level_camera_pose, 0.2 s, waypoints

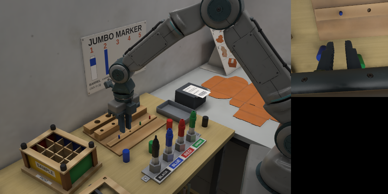R -72 568 781, 1 100 -1, 67 0 75, 19. Camera 652, 0 49 87, 100 0 0
R482642445501600499567500575019

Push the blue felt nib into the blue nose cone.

R476650452500600500567500574019
